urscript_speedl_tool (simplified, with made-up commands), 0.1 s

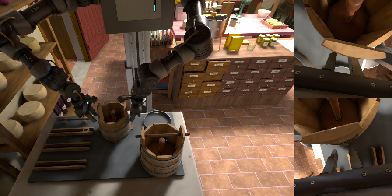R -287 658 530, 30 95 1, 3 0 -100, 28. L -89 662 536, -29 96 -1, -4 0 100, 28. Base. Camera 774, -1 70 71, 100 1 0

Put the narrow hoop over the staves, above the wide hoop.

right: speedl(in_tool([-0.014, -0.205, -0.026, -0.12, 0.07, 0.60]), a=5)
right: rq_move(190)
left: speedl(in_tool([-0.064, 0.016, -0.065, -0.04, -0.01, 0.09]), a=5)
left: rq_move(190)
set_base([0.000, 0.000, 0.00])
